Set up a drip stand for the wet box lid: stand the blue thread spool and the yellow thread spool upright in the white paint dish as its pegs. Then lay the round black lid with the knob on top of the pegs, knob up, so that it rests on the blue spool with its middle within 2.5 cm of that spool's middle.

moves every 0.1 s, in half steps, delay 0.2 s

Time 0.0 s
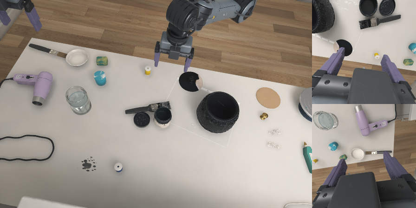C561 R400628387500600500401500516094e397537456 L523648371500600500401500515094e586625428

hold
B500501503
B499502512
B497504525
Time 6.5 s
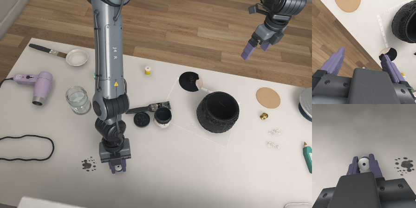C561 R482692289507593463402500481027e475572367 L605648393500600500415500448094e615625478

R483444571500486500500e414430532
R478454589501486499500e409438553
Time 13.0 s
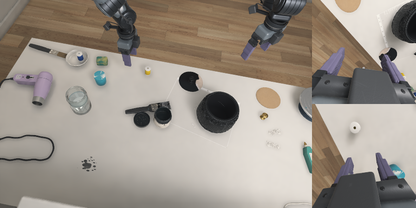C561 R490680401506600497476498403059e440552392 L605648393500600500415500448094e615625478

R551508489504490507500
R524506496
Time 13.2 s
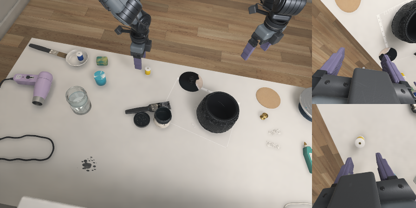C561 R499682399502600498482499402059e444560389 L605648393500600500415500448094e615625478

R507502499
hold
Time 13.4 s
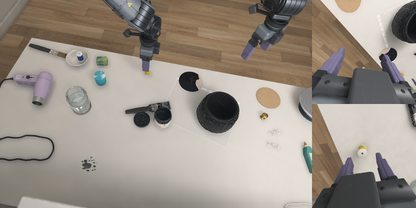C561 R504682398500600500485500401059e446563388 L605648393500600500415500448094e615625478

hold
R494522506
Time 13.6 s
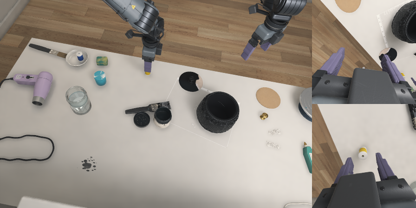C561 R504683398500600500485500401059e446564387 L605648393500600500415500448094e615625478

R493544510
R497548508
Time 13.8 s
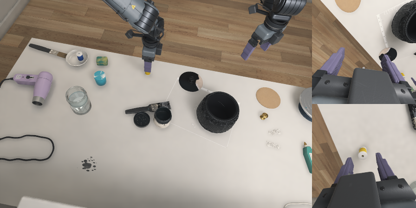C561 R504683398500600500485500401059e446565388 L605648393500600500415500448094e615625478

R499542504
R500532500
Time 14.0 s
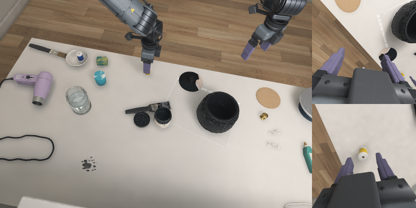C561 R503689400500600500485500401059e447568388 L605648393500600500415500448094e615625478

R500522500
R500510500
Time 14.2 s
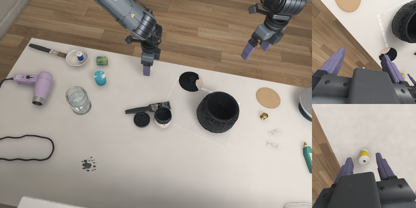C561 R503693400500600500485500401059e448571388 L605648393500600500415500448094e615625478

R500502500
hold
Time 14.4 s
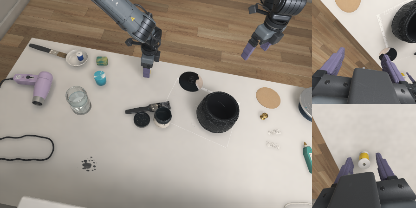C561 R503695400500600500485500401059e449572388 L605648393500600500415500448094e615625478

hold
R500500500501500501460
R500500500501500501460
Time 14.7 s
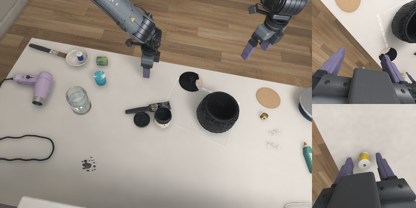C561 R503695400500600500485500401059e449572388 L605648393500600500415500448094e615625478

R500500500500500500460
hold
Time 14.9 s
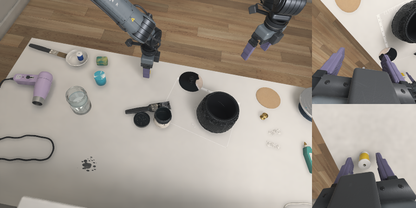C561 R503695400499600500485500401059e449572388 L605648393500600500415500448094e615625478

hold
R500500500500500500460
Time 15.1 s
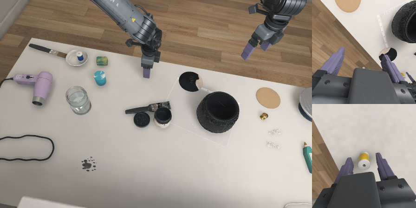C561 R503695400499600500485500401056e449572388 L605648393500600500415500448094e615625478

R500500500500500500466
hold
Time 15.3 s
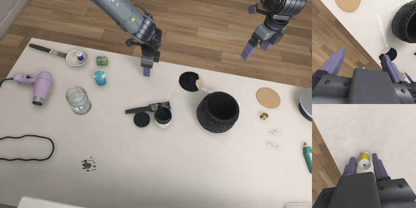C561 R503695400499600500485500401028e449572388 L605648393500600500415500448094e615625478

R497484500
R494458500
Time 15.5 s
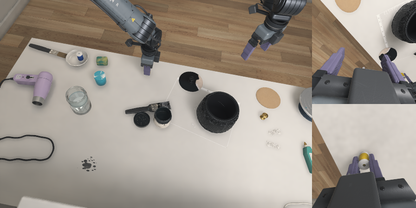C561 R503695400499600500485500401027e449572388 L605648393500600500415500448094e615625478

R472442503
R438440511
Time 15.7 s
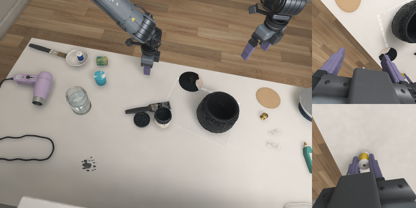C561 R503692400499600500485500401027e447568388 L605648393500600500415500448094e615625478

R412450517
R401462519
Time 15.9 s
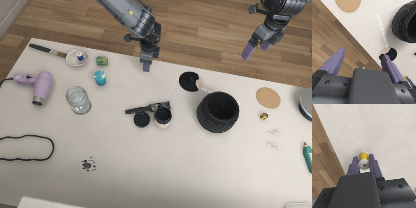C561 R499686400499600500485500401027e443559390 L605648393500600500415500448094e615625478

R398472519
R397478518
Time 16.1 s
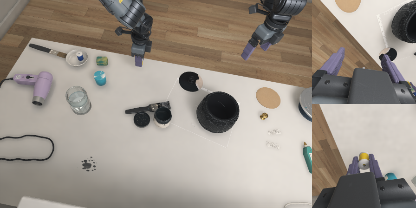C561 R488681402499600500485500401027e439549393 L605648393500600500415500448094e615625478

R394484518
R392488519
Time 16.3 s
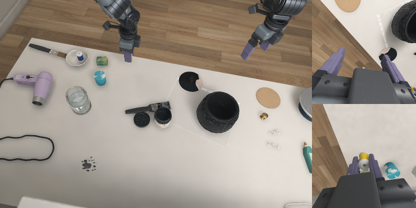C561 R477678405499600500485500401027e437540395 L605648393500600500415500448094e615625478

R392492519
R392494519
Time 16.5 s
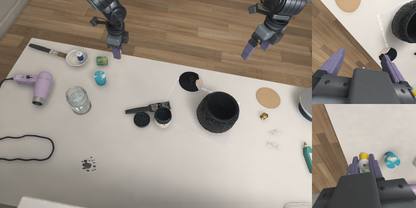C561 R465676407499600500485500401027e437534397 L605648393500600500415500448094e615625478

R392498519
R392504519
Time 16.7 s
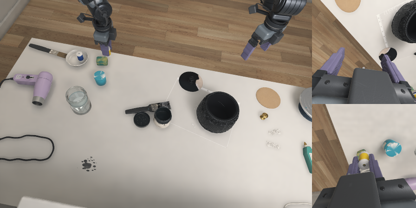C561 R453675409500600500485500401027e437531398 L605648393500600500415500448094e615625478

R395510519
R398516519
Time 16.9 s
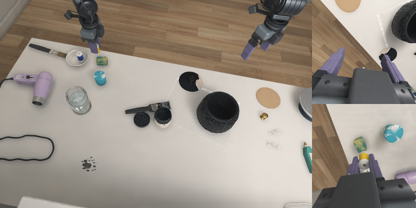C561 R441675411500600500485500401027e437531398 L605648393500600500415500448094e615625478

R412522517
R435524511
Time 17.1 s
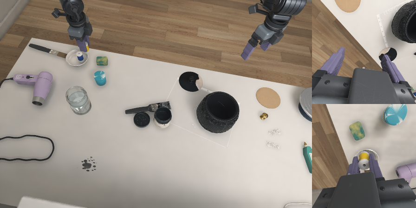C561 R432676412500600500485500401027e437532397 L605648393500600500415500448094e615625478

R462518507
R484508504
